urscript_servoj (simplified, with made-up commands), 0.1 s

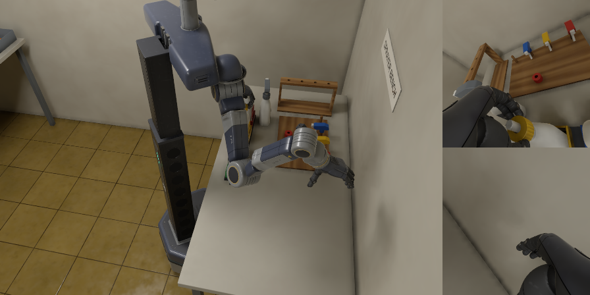R joints 98 53 -25 93 57 -108 -28, 262 -601 412, 0 0 -100, 97 -25 0, 96, tips 15 -12 123, 21 106 124, 4 106 125, -13 107 122, -28 104 102. L joints 67 43 -138 131 -8 -85 74, 292 88 211, -1 0 -100, -99 13 1, 32, tips 15 -23 124, 24 -70 125, 6 -71 125, -10 -43 56, -22 -42 51. Torso joints 701. Base. Camera -326 -1173 1331, 26 66 -71, 92 -39 -3
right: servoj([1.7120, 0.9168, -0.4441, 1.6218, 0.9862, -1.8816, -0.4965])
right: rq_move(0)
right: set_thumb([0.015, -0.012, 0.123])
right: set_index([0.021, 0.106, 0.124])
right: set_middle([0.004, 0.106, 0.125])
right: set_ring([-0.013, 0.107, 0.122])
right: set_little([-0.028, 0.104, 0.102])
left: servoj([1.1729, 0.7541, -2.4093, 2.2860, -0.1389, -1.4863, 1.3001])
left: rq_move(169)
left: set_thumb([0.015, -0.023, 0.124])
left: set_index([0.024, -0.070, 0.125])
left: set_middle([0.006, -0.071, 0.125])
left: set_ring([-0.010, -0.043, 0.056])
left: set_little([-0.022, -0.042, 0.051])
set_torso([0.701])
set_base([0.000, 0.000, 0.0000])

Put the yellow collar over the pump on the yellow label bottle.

left: servoj([1.1780, 0.7593, -2.4288, 2.2643, -0.1509, -1.4603, 1.3168])
left: rq_move(208)
left: set_thumb([0.016, -0.034, 0.122])
left: set_index([0.023, -0.065, 0.124])
left: set_middle([0.006, -0.066, 0.124])
left: set_ring([-0.010, -0.042, 0.056])
